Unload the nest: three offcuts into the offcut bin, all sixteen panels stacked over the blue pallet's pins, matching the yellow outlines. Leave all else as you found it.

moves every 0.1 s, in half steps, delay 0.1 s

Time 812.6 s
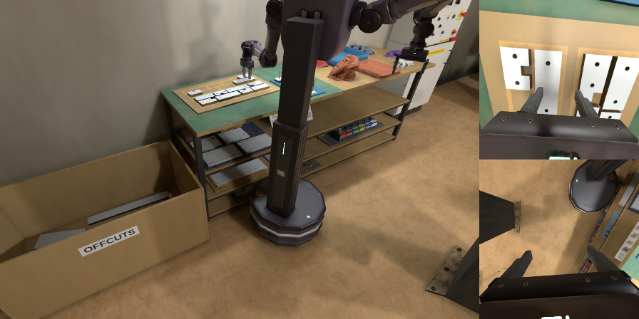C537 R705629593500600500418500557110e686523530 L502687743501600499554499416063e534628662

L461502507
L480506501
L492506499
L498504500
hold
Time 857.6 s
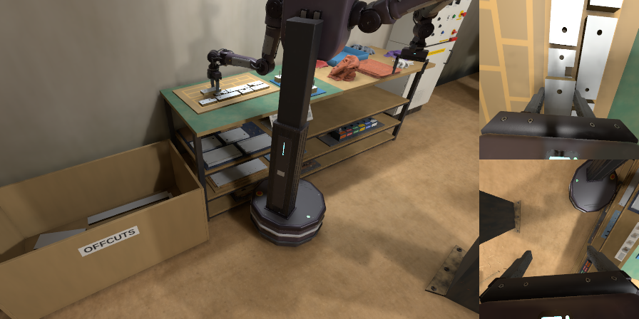C537 R705629592500600500418500557110e686523530 L457686687500600499554500416054e533632638

L596500551
L596500549502502498500
L599500548
L599500546500502500500
L599500546
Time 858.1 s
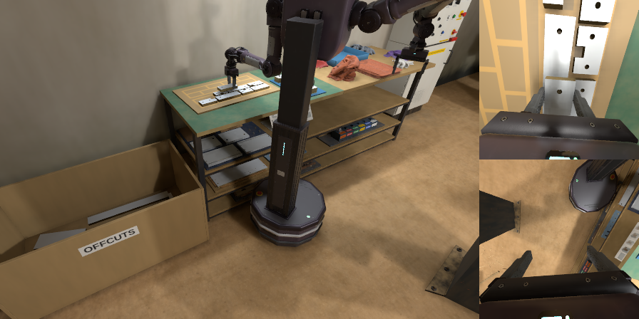C537 R705629592500600500418500557110e686523530 L485686701500600500554500416054e539633631

L599500544
L599498544
L599498544500502498500
L599494544
L599488544
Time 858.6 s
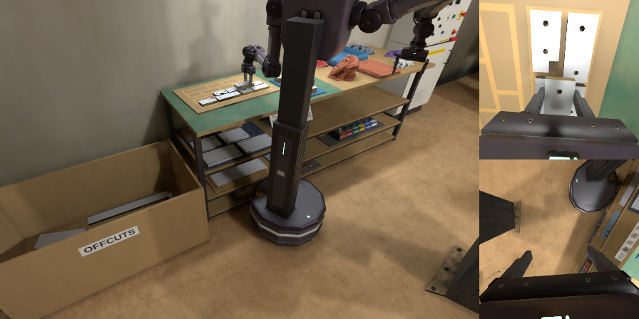C537 R705629592500600500418500557110e686523530 L513686713500600500553500415054e536632631

L599482542
L598476539
L596470539500502500500e487500537
L596464537e492498545
L596464537e499496556
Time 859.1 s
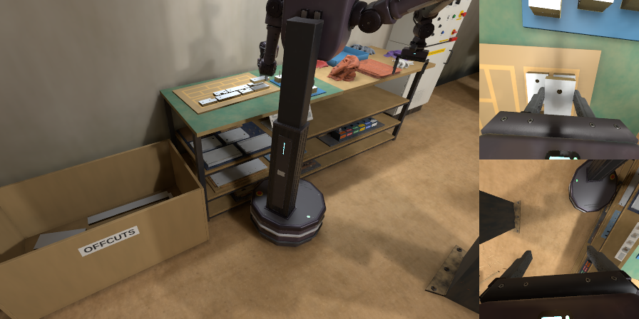C537 R705629593500600500418500557110e686523530 L540680724499600499552500415054e532632640

L596466537e510494562
L598472539e524492564
L600480538500502498500e538490564
L602486538
L602490538
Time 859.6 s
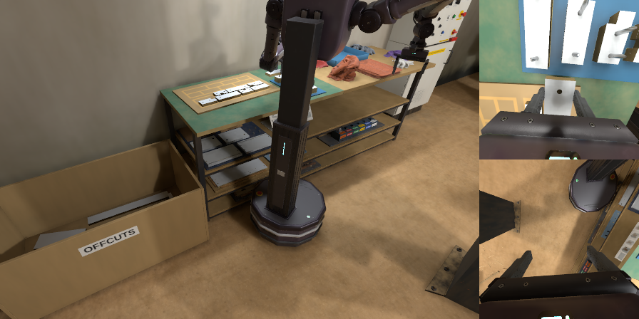C537 R705629593500600500418500557110e686523530 L568673734500600499551500414054e538630657

L602492538
L598492535
L587494530
L568498523
L543504514
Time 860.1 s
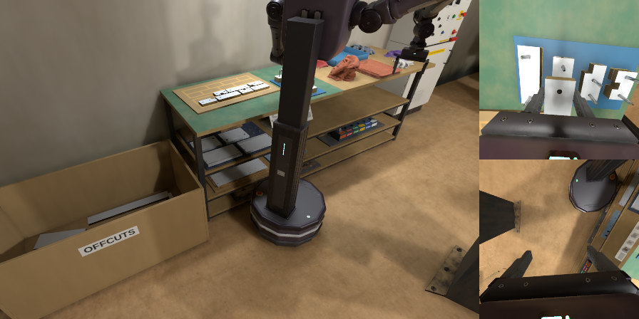C537 R705629593500600500418500557110e686523530 L595672744500600499551500414054e556623669

L518510504
L502510500
L496506499500502500500
hold
L498500500
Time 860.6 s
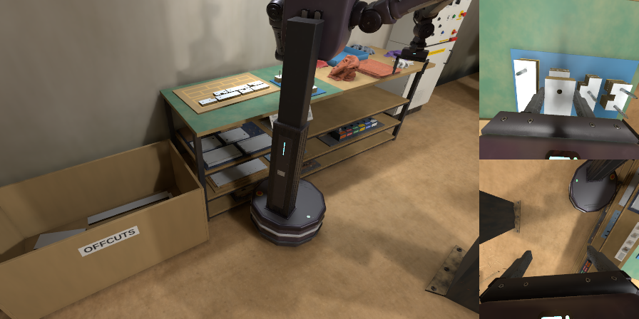C537 R705629592500600500418500557110e686523530 L599674745500600500550500414054e558623669

hold
hold
hold
hold
L494498499
hold
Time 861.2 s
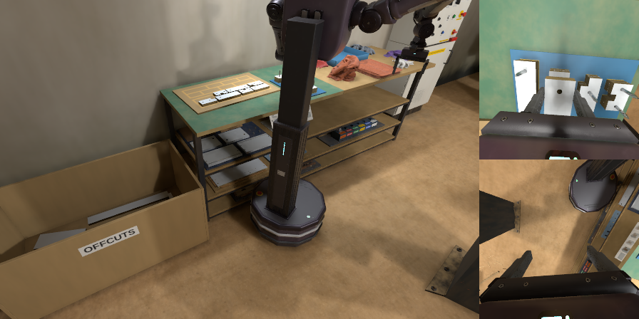C537 R705629592500600500418500557110e686523530 L599674745500600500550500414054e559623669

L494498499
L496498499
hold
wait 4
L496500497
L496502497
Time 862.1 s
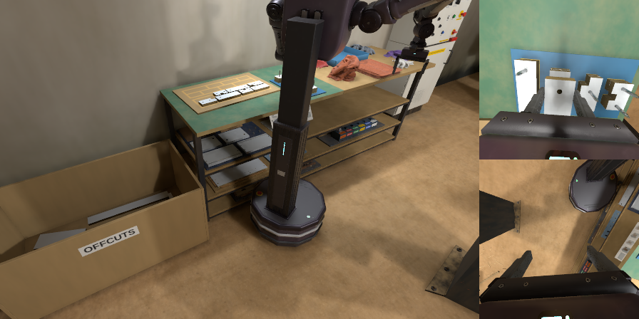C537 R705629592500600500418500557110e686523530 L599674745500600500550500414054e558623669

L496508497
L496516497
L498522498
L498526500
L496538499
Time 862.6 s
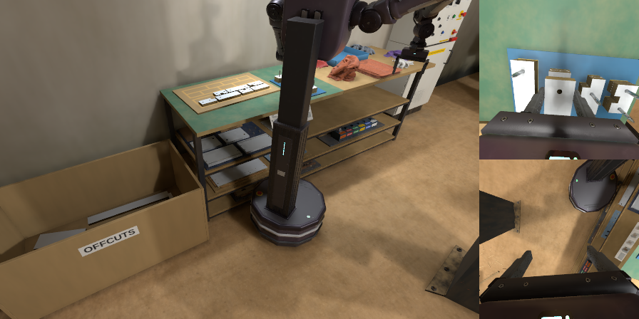C537 R705629592500600500418500557110e686523530 L599680745500600499550500414054e560623668

L496548499
L498536500
L498518500502498500510
L496506499502498500509
L496502497500500500500
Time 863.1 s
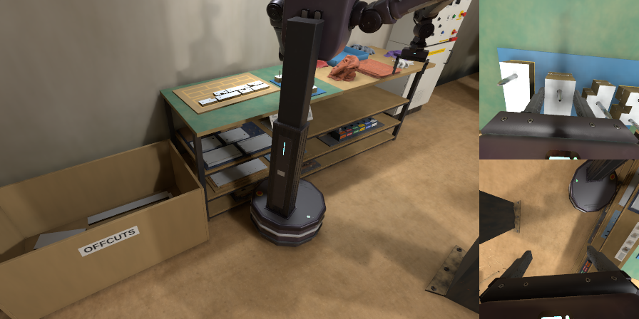C537 R705629592500600500418500557110e686523530 L599688745500600500551500414054e563622666

hold
hold
hold
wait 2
L496482499
L492462499
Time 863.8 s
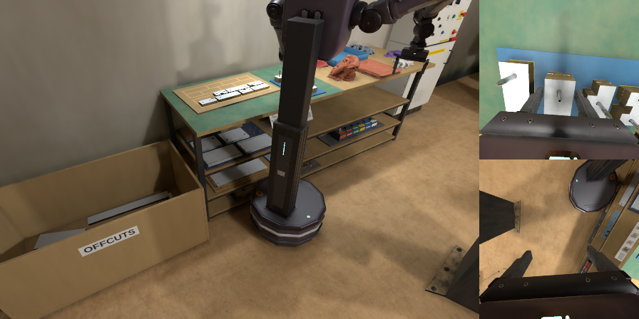C537 R705629592500600500418500557110e686523530 L599686745500600500551500414063e563623666

L472442500
L448434499
L418456497
L396482496
L386496495
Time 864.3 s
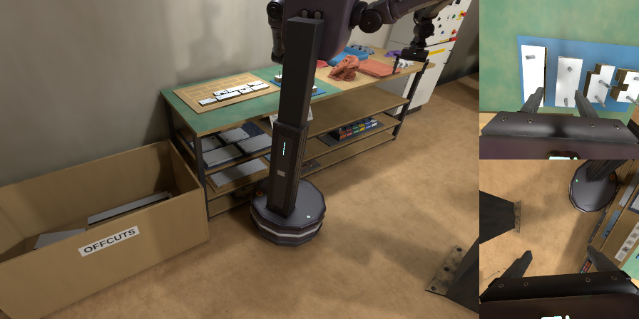C537 R705629592500600500418500557110e686523530 L582674745500600500551500414063e549626665

L386500493500498500500
L389508487
L391516483
L392524481
L394532478
